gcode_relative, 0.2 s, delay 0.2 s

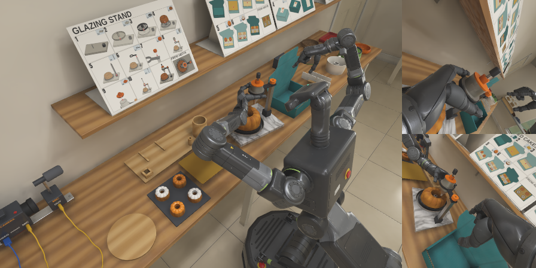R 370 -399 300, 22 14 -97, 83 50 26, 48, tips 15 4 125, 13 90 128, 7 43 74, -10 40 66, -22 39 59. L 482 -167 232, -28 -96 0, -96 28 0, 96, tips 15 9 124, 24 -102 126, 6 -103 125, -10 -40 66, -21 -39 59. Base. Camera -46 829 987, 48 -54 -69, -75 -67 0

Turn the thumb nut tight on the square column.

T1 G91 G1 X0.0 Y0.0 Z0.0 A0.0 B0.0 C0.0 S47.7
T2 G91 G1 X9.5 Y31.3 Z4.6 A0.0 B0.0 C0.0 S95.8
